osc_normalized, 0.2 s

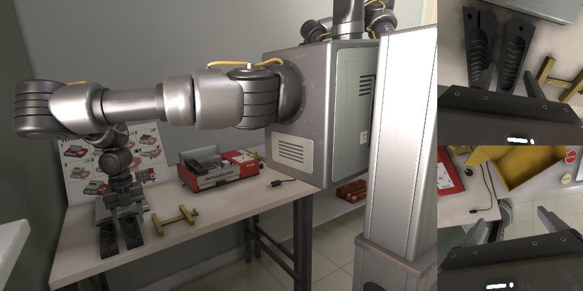R 450 -338 312, 0 0 -100, 0 -100 0, 110. L 427 486 36, 0 0 -100, -7 -100 0, 60. Base. Camera -311 540 452, 85 -45 -27, -49 -87 -9

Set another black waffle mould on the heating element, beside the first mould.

[0.000, 0.000, 0.000, 0.000, 0.000, 0.000, -1.00, 0.002, -0.005, -0.076, 0.000, 0.000, 0.000, -0.10, 0.000, 0.000, 0.000]
